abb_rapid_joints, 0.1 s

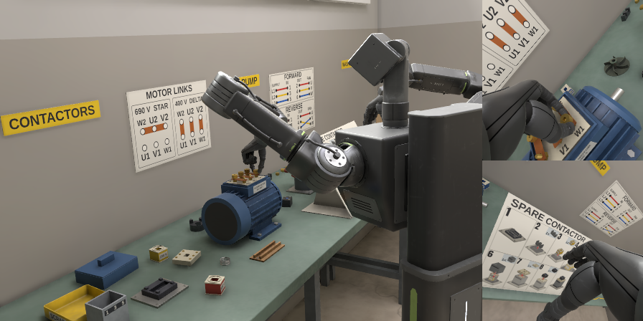R joints 170 74 -134 134 -84 81 -124, 382 -265 302, 0 0 -100, 100 0 0, 81, tips 13 -10 103, 18 89 104, 3 90 105, -11 90 102, -24 88 86. L joints 136 34 -130 118 80 -64 95, 510 140 199, -1 0 -100, -97 -24 1, 4, tips 14 -29 104, 13 -53 105, 6 -37 59, -8 -34 53, -17 -33 48. Torso joints 641. Base. Camera -795 920 599, 85 -47 -23, -50 -86 -7
T_ROB_R: MoveAbsJ [170.0,73.8,-133.9,134.3,-83.5,80.8,-124.4], vmax, fine, tool0;
T_ROB_R: g_MoveTo 80.6;
T_ROB_R: Set_thumb [12.6,-10.4,103.3];
T_ROB_R: Set_index [17.7,89.0,104.3];
T_ROB_R: Set_middle [3.3,89.6,105.3];
T_ROB_R: Set_ring [-10.5,89.9,102.2];
T_ROB_R: Set_little [-23.7,87.9,85.8];
T_ROB_L: MoveAbsJ [136.2,33.6,-130.1,117.5,80.3,-64.3,95.2], vmax, fine, tool0;
T_ROB_L: g_MoveTo 4.2;
T_ROB_L: Set_thumb [13.6,-28.5,103.8];
T_ROB_L: Set_index [13.0,-53.5,105.1];
T_ROB_L: Set_middle [5.7,-37.1,59.1];
T_ROB_L: Set_ring [-8.5,-33.7,52.7];
T_ROB_L: Set_little [-17.5,-32.9,47.5];
Set_torso [640.7];
Set_base [0.0,0.0,0.0];

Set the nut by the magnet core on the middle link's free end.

T_ROB_R: MoveAbsJ [170.1,74.0,-134.0,134.4,-83.6,81.0,-124.4], vmax, fine, tool0;
T_ROB_L: MoveAbsJ [129.9,47.5,-123.7,117.5,82.5,-50.7,53.4], vmax, fine, tool0;
T_ROB_L: g_MoveTo 0.0;
T_ROB_L: Set_thumb [14.1,-38.6,100.6];
T_ROB_L: Set_index [14.8,-41.1,100.9];
T_ROB_L: Set_middle [5.7,-37.1,56.1];
T_ROB_L: Set_ring [-8.5,-33.7,50.7];
T_ROB_L: Set_little [-16.7,-32.9,46.4];
